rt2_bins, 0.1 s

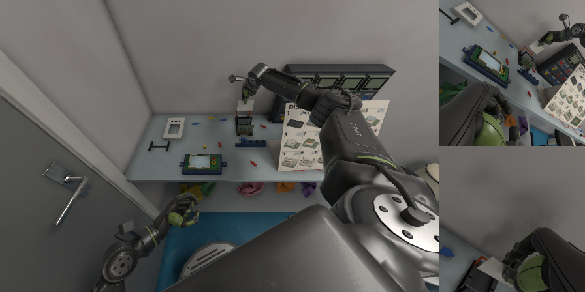R 663 -451 152, 5 -2 -100, 90 -42 6, 0, tips 15 39 124, 24 52 125, 6 53 125, -10 41 59, -21 40 53. L 258 -46 116, -27 -94 -19, -94 22 25, 10, tips 17 -29 106, 18 -65 108, 6 -43 74, -10 -40 66, -21 -39 60. Base. Head -25 49. Camera 92 -34 596, 59 -27 -76, -42 -91 0

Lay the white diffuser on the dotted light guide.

0 128 129 128 128 128 128 255 128 128 128 128 128 128 128 128 128 128 128 128 128 128 128 128 128 128 128 128 128 228 128 128 128 128 128 128 128 128 128 128 128 128 128 128 128 128 128 128 128 128
